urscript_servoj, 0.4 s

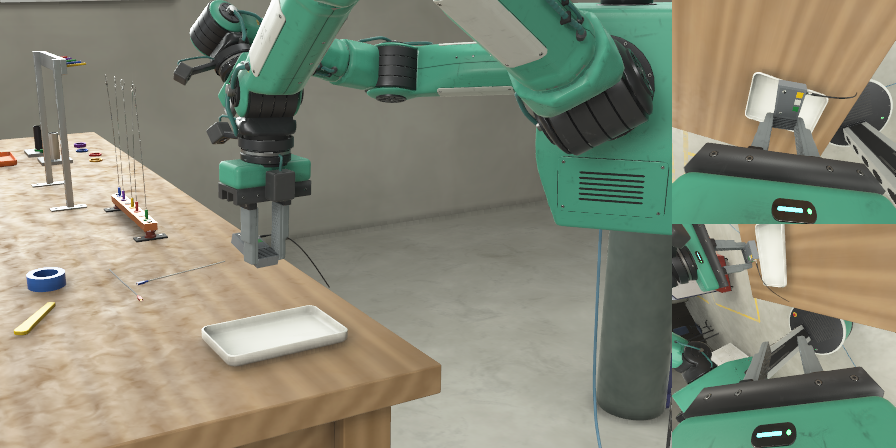R joints 85 1 -70 63 -60 104 10, 552 123 230, -60 31 -74, 63 -39 -67, 40. L joints -31 128 17 125 105 -56 -164, 459 354 120, 4 2 -100, -53 -85 -4, 31. Torso joints 561. Camera -6 1290 450, 35 -90 -27, -93 -36 -1
servoj([1.4877, 0.0198, -1.2228, 1.0941, -1.0531, 1.8095, 0.1831]) # right
rq_move(162) # right
servoj([-0.5418, 2.2302, 0.3018, 2.1898, 1.8309, -0.9826, -2.8641]) # left
rq_move(183) # left
set_torso([0.561])

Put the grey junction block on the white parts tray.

servoj([1.4890, 0.0303, -1.2211, 1.0967, -1.0505, 1.8181, 0.1797]) # right
servoj([-0.7412, 2.2820, 0.2769, 2.0699, 1.9180, -1.0611, -2.8767]) # left
rq_move(255) # left
